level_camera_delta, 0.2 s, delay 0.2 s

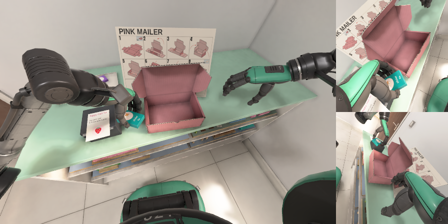R 263 290 277, -16 99 6, -93 -17 34, 81, tips 16 -1 125, 21 95 125, 4 94 126, -13 95 122, -28 96 107. L -109 316 202, 6 98 -16, -33 -13 -94, 45, tips 15 -15 124, 21 -75 125, 4 -75 125, -12 -75 122, -27 -71 109. Base. Head -8 42. Camera 441, 3 81 58, 100 -3 0

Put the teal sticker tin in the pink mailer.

R500500500500500500499t500500500i500500500m500500500r500500500l500499500 L600503528510489496486t499482497i500510498m499505499r500503499l499500500
